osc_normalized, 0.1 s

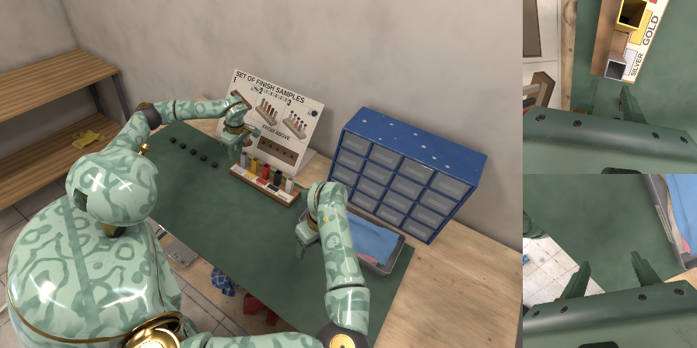R 505 -162 162, -1 0 -100, 100 0 -1, 66. L 552 344 78, 1 0 -100, -92 -39 0, 37. Base. Camera 137 -433 884, 40 57 -72, 85 -53 5

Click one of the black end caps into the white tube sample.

[0.000, 0.000, 0.000, 0.000, 0.000, 0.000, -0.20, -0.069, 0.042, -0.006, -0.001, -0.001, 0.044, 0.32, 0.000, 0.000, 0.000]
